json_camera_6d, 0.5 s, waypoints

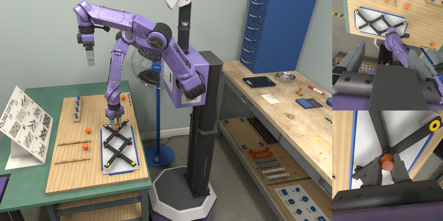R -286 88 1522, -2 84 54, 75 -35 56, 28. L -349 -242 1232, -2 84 54, -24 -53 81, 94. Base. Camera 1001, 2 -84 -54
{"right": {"position": [-0.286, 0.088, 1.522], "rotation": [-0.665, -0.416, 0.621, 0.747, -0.352, 0.564], "gripper": 0.028}, "left": {"position": [-0.349, -0.242, 1.232], "rotation": [-0.970, 0.120, -0.213, -0.244, -0.530, 0.812], "gripper": 0.094}, "base": [0.000, 0.000, 0.000]}

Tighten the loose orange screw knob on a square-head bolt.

{"right": {"position": [-0.287, 0.089, 1.522], "rotation": [0.128, -0.537, 0.834, 0.992, 0.079, -0.101], "gripper": 0.000}, "left": {"position": [-0.349, -0.242, 1.232], "rotation": [-0.970, 0.120, -0.213, -0.244, -0.531, 0.811], "gripper": 0.094}, "base": [0.000, 0.000, 0.000]}
